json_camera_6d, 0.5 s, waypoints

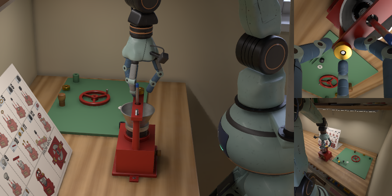R -21 -27 1180, -4 90 44, -98 5 -18, 39, tips 0 -27 147, 24 14 147, -24 14 146. Base. Camera 692, 4 -90 -44
{"arm": {"position": [-0.021, -0.027, 1.180], "rotation": [0.183, 0.435, -0.882, -0.982, 0.045, -0.181], "gripper": 0.039, "thumb": [0.000, -0.027, 0.147], "index": [0.024, 0.014, 0.147], "middle": [-0.024, 0.014, 0.146]}, "base": [0.000, 0.000, 0.000]}

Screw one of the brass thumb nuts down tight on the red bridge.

{"arm": {"position": [-0.021, -0.028, 1.181], "rotation": [0.178, 0.439, -0.881, -0.983, 0.043, -0.177], "gripper": 0.029, "thumb": [0.000, -0.021, 0.146], "index": [0.020, 0.012, 0.147], "middle": [-0.020, 0.012, 0.146]}, "base": [0.000, 0.000, 0.000]}
